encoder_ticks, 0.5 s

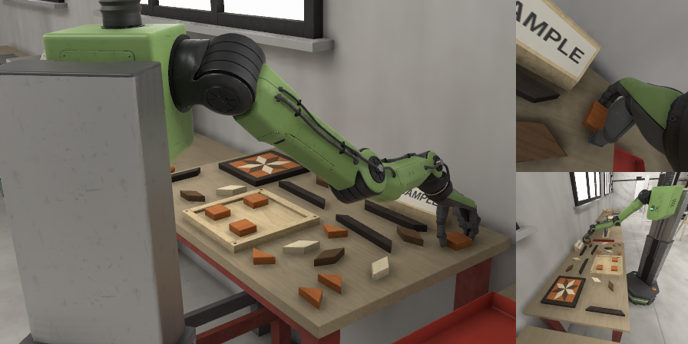R joints 32 33 44 -53 33, 558 -561 19, -11 -11 -99, 68 -74 0, 65, tips 15 7 125, 24 87 125, 6 87 126, -10 40 66. Torso joints 812. Base. Camera -826 -476 683, 90 27 -34, 27 -96 -4
2415,2418,2552,1444,2419,65,15,7,125,24,87,125,6,87,126,-10,40,66,812,0,0,2048

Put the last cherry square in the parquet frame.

2416,2418,2553,1443,2418,34,15,17,124,24,77,125,6,76,126,-10,40,66,812,0,0,2048
